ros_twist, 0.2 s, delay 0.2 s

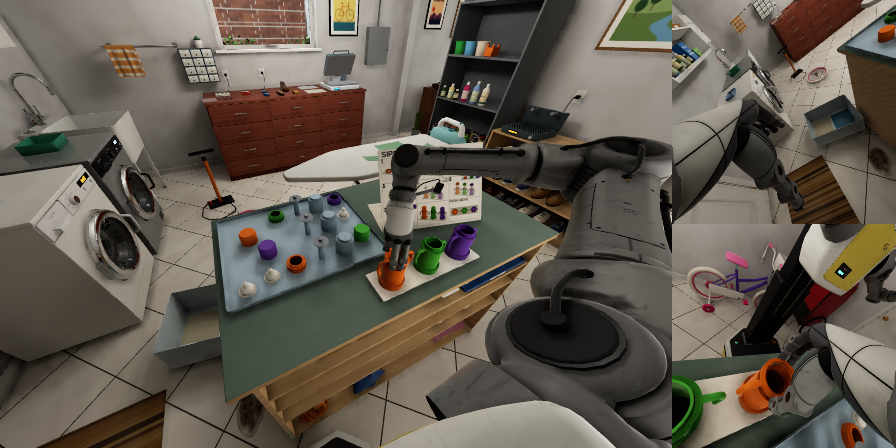R 417 -372 120, -1 0 -100, -73 68 0, 58, tips 12 13 134, 27 87 136, 7 87 135, -11 47 60. L 425 524 251, 0 0 -100, -100 0 0, 104, tips 9 10 133, 25 -112 135, 6 -113 135, -11 -113 131. Base. Head -27 40. Camera 129 -38 576, 68 -35 -65, -45 -89 0

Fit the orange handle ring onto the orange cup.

right_twist: {linear: {x: -0.003, y: -0.003, z: -0.026}, angular: {x: 0.00, y: 0.00, z: 0.00}}
right_gripper: {position: 0.043}
right_thumb: {thumb_x: 0.000, thumb_y: 0.000, thumb_z: 0.000}
right_index: {index_x: 0.000, index_y: 0.000, index_z: 0.000}
right_middle: {middle_x: 0.000, middle_y: 0.000, middle_z: 0.000}
right_ring: {ring_x: 0.000, ring_y: 0.000, ring_z: 0.000}
left_twist: {linear: {x: 0.000, y: 0.000, z: 0.000}, angular: {x: 0.00, y: 0.00, z: 0.00}}
left_gripper: {position: 0.104}
left_thumb: {thumb_x: 0.000, thumb_y: 0.000, thumb_z: 0.000}
left_index: {index_x: 0.000, index_y: 0.000, index_z: 0.000}
left_middle: {middle_x: 0.000, middle_y: 0.000, middle_z: 0.000}
left_ring: {ring_x: 0.000, ring_y: 0.000, ring_z: 0.000}
cmd_vel: {linear: {x: 0.000, y: 0.000}, angular: {z: 0.00}}
head: {pan: 0.00, tilt: 0.00}
